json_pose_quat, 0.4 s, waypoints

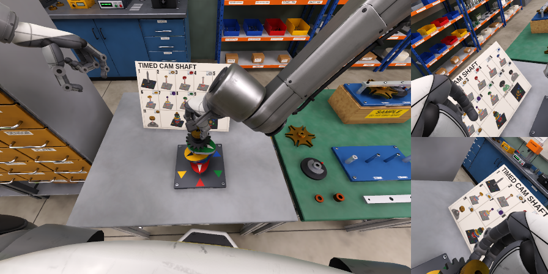R 434 63 234, -1 1 -100, 80 60 0, 33, tips 14 25 134, 27 73 135, 7 74 135, -11 47 60. L 459 335 367, -11 -20 -97, -89 46 0, 34, tips 14 -16 125, 16 -86 126, 7 -47 80, -11 -44 71. Base. Head 6 53. Camera 127 10 616, 60 6 -80, 10 -100 0
{"right": {"position": [0.434, 0.063, 0.234], "rotation": [0.008, -0.445, -0.896, -0.002], "gripper": 0.033, "thumb": [0.014, 0.025, 0.134], "index": [0.027, 0.073, 0.135], "middle": [0.007, 0.074, 0.135], "ring": [-0.011, 0.047, 0.060]}, "left": {"position": [0.459, 0.335, 0.367], "rotation": [0.100, 0.516, -0.849, 0.058], "gripper": 0.034, "thumb": [0.014, -0.016, 0.125], "index": [0.016, -0.086, 0.126], "middle": [0.007, -0.047, 0.080], "ring": [-0.011, -0.044, 0.071]}, "base": [0.000, 0.000, 0.000], "head": [0.097, 0.926]}

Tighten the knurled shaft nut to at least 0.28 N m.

{"right": {"position": [0.435, 0.063, 0.233], "rotation": [0.001, -0.779, -0.627, -0.003], "gripper": 0.018, "thumb": [0.015, 0.054, 0.125], "index": [0.023, 0.058, 0.130], "middle": [0.006, 0.059, 0.129], "ring": [-0.011, 0.046, 0.061]}, "left": {"position": [0.459, 0.335, 0.368], "rotation": [0.101, 0.511, -0.852, 0.059], "thumb": [0.013, -0.017, 0.125], "index": [0.016, -0.086, 0.127]}}
